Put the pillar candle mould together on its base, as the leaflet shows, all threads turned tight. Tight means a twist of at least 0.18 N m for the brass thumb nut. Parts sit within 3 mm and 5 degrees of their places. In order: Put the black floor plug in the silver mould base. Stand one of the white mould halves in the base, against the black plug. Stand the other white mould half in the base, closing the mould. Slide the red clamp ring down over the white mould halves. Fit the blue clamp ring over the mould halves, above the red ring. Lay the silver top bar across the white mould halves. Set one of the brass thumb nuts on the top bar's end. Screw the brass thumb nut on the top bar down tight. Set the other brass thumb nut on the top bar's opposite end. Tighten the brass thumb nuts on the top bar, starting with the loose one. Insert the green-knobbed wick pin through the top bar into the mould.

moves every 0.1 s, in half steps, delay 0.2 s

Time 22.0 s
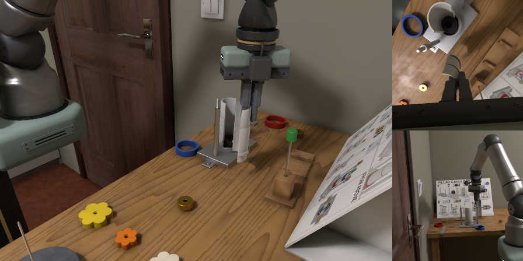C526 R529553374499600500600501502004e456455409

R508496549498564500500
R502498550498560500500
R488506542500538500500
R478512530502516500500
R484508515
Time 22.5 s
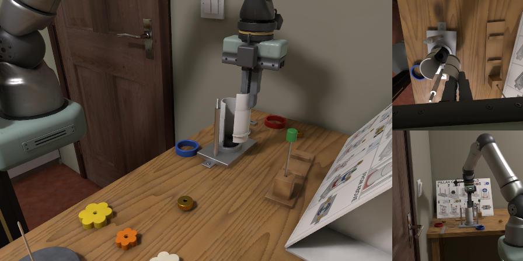C526 R531551388500600500583500444004e456454420

R495502505
R500500500
hold
R500500500
R498508502500502500500
R496516503498504500500
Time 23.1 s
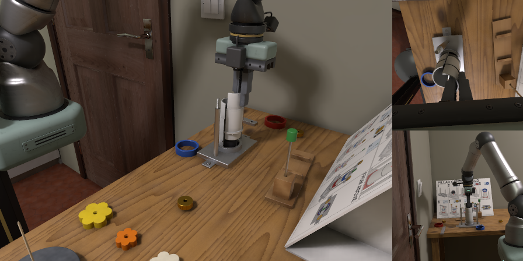C526 R528553392500600501579501438004e454452423

R496522503
R498524502
R500524500
R500520500
R500512500
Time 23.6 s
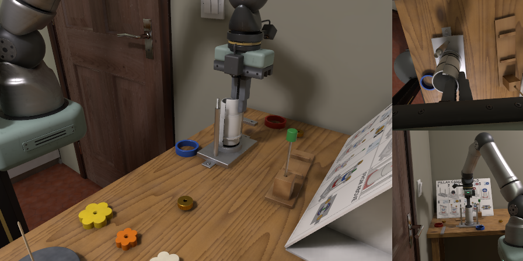C526 R527557393500600500577500437004e456453423

hold
hold
R500500500
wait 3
R500500500500500500513
hold
hold
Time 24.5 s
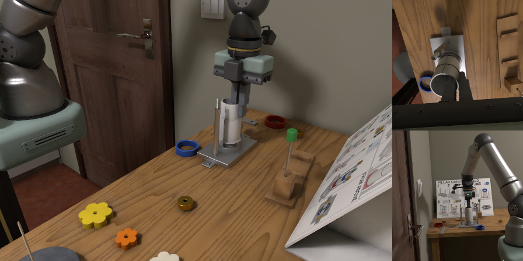C526 R527559393500600500577500437006e456454423

hold
R500494500
R500480500
R502458502500498500500
R505428505500492500500
R507422509500478500506
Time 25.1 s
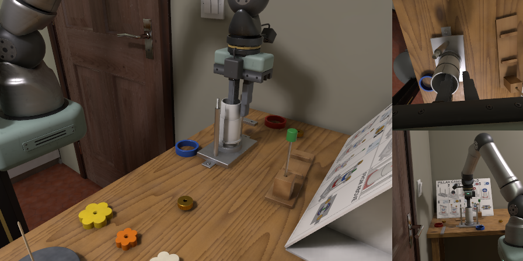C526 R527558393500600500577500437017e456453423

R515450518500456502500
R522482525500440502504
R524498527502436500500
R522500527502436500505
R522502527500436500500
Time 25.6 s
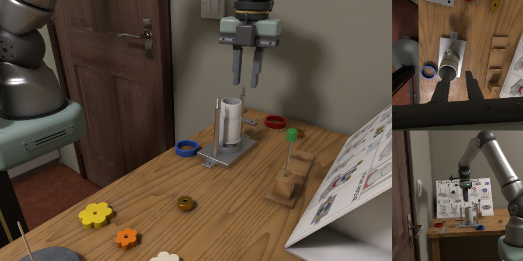C526 R532543397500600500595500470027e452451423

R523500529500436500505
R522500527500436500500
R524500527500436500505
R524502527500436500500
R522502527502436500504
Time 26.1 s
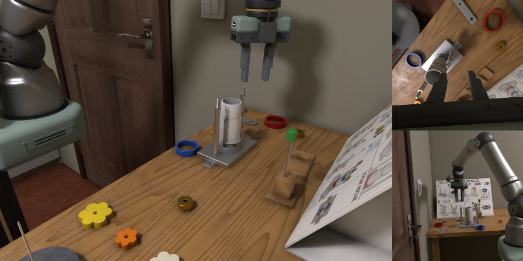C526 R537543404499600500597501525037e455452422

R522504527502436500500e514510488
R522512527500436500505e516514487
R524522527500438498500
R525530529500436500504
R522536527500436500500
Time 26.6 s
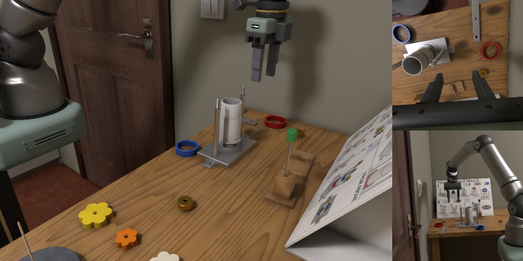C526 R544545412500600500559500581051e460457420

R522540525500436500505
R524540527500436500500
R525540529502436500505
R523540529502436498500
R522540527500436498504
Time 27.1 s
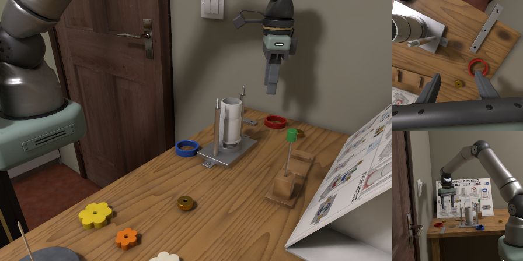C526 R550554419499600500508500600060e466463419

R524540527500436500500
R524540527500438500505
R522540525500438500500
R518536524500444500500
R515526516500458498500
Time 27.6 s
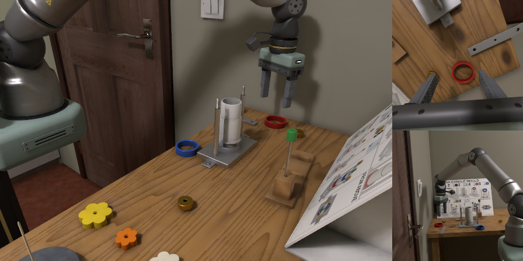C526 R557566427500600500448500586074e474472418

R510514511500474498500
R503506506
R500502502
hold
hold
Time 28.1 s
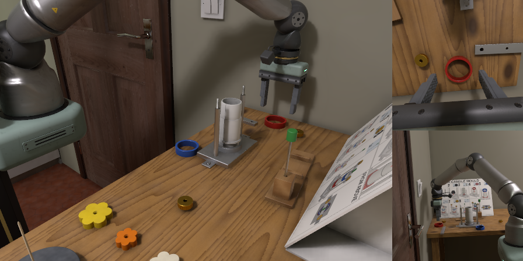C526 R560572431500600500423500563074e478478418

R500510500
R498522500
R498536500
R498540500
R500536500
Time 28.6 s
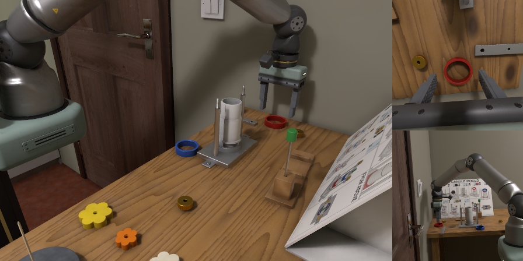C526 R560575431500600500423500564074e478479418

R500526500
R500514500
hold
hold
R500500500500500500474
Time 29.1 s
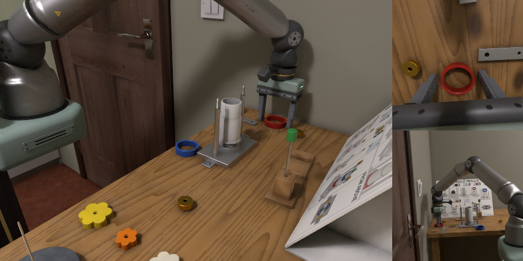C526 R560582431500600500423500564074e480482418

hold
hold
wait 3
R500480500
R498458498e488482490
R491430491e478464485
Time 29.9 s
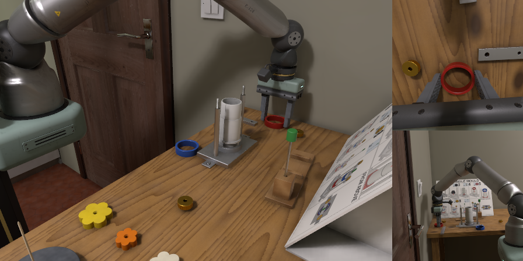C526 R560582431500600500423500564058e480482418

R481412481
R467408469
R455414456
R450418451500498502500
R446420450
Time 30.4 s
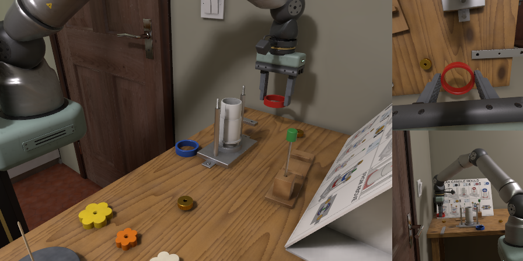C526 R554561426501600500423501564058e469466413

R443430444
R436442437500500500500
R429462432
R426482428500498500500
R431508432
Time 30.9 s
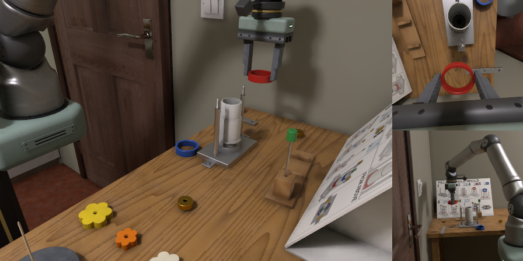C526 R538542410501600500422501563058e451451408

R440526440
R464538463
R486540488
R498526500
hold
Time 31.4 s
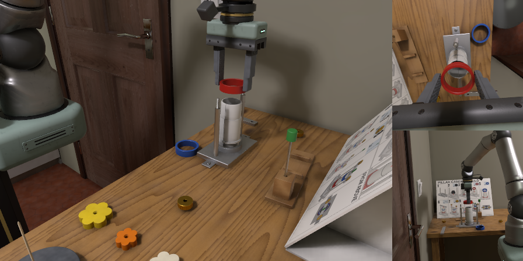C526 R523546395501600500422501562058e442447405

R500500500
hold
R500502500
R500512500
R500524500
R500538500
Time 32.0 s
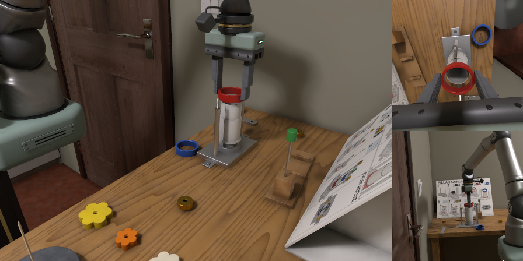C526 R523549395501600500422501562058e443447405

R500546500
R502542498e516514487
R500532498e512512488
R498538500e515514492
R500546502e521516493
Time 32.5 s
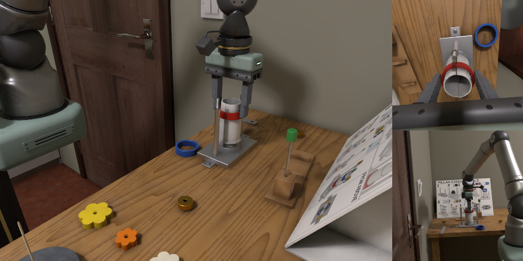C526 R523560395500600500422500562058e448450403

R502546500
R500540500
R498532500
R500522500
R500510500
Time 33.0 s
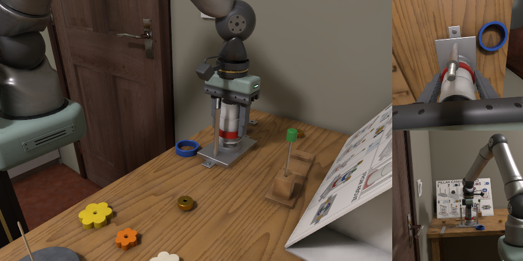C526 R523571395500600500422500562058e453455400

R500504500
hold
hold
R500500500
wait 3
R500500500500500500512
hold
hold
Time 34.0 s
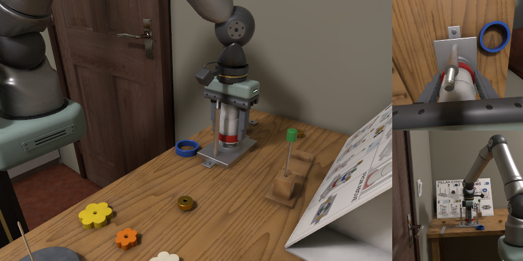C526 R523573395500600500422500562063e454456400

hold
R500494500
R500480500
R500458500
R500430500
R496412499498504500500
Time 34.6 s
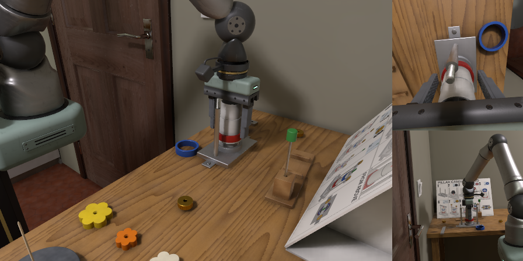C526 R523570395500600500422500562070e453455401

R484406498500512500500
R464414500500526500500
R439432499500542502500
R423460502502554502500
R417498501502560500500
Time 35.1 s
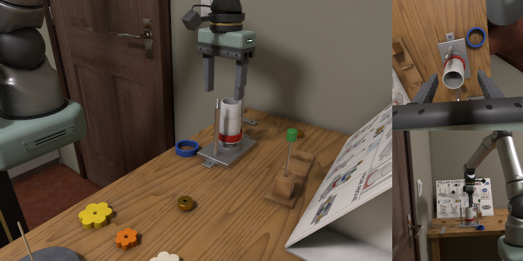C526 R517547395501600499432501573070e440445406

R425534499500554500503
R449566500500536502500
R476590500500518502500
R492598499
R498586500e550526472
